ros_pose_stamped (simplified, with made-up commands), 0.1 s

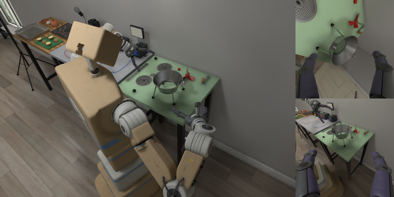R 301 -301 296, 44 80 -41, 84 -53 -12, 126, tips 0 -74 146, 0 74 147. L 419 240 230, 51 -50 -70, 74 -16 65, 126, tips 0 75 146, 0 -74 147. Base. Camera -178 -775 1046, 35 62 -70, 81 -58 -10
right_pose: {position: {x: 0.3008, y: -0.3010, z: 0.2963}, orientation: {x: -0.749, y: -0.377, z: -0.451, w: 0.307}}
right_gripper: {position: 0.1261}
right_thumb: {thumb_x: 0.0000, thumb_y: -0.0744, thumb_z: 0.1461}
right_index: {index_x: 0.0000, index_y: 0.0736, index_z: 0.1467}
left_pose: {position: {x: 0.4188, y: 0.2404, z: 0.2299}, orientation: {x: 0.759, y: 0.525, z: 0.074, w: 0.379}}
left_gripper: {position: 0.1261}
left_thumb: {thumb_x: 0.0000, thumb_y: 0.0746, thumb_z: 0.1460}
left_index: {index_x: 0.0000, index_y: -0.0741, index_z: 0.1465}
base: {forward: 0.0000, left: 0.0000, turn_left: 0.000}

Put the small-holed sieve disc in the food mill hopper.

right_pose: {position: {x: 0.3006, y: -0.3010, z: 0.2964}, orientation: {x: -0.748, y: -0.377, z: -0.451, w: 0.306}}
left_pose: {position: {x: 0.4166, y: 0.2583, z: 0.2255}, orientation: {x: 0.624, y: 0.686, z: -0.013, w: 0.374}}
base: {forward: -0.0001, left: 0.0000, turn_left: 0.000}
